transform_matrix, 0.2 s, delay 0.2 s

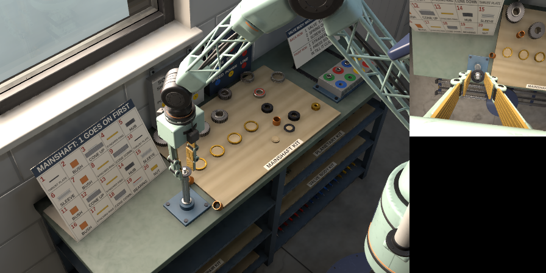R 609 468 216, 0 0 -100, 0 -100 0, 42. Camera -238 1136 1531, 50 -45 -74, -68 -73 -2
matrix: 1.000 0.000 -0.004 0.609 0.000 -1.000 -0.001 0.468 -0.004 0.001 -1.000 0.216; gripper: 0.042

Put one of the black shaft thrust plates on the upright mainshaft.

matrix: 1.000 0.000 0.000 0.609 0.000 -1.000 0.000 0.468 0.000 0.000 -1.000 0.209; gripper: 0.033
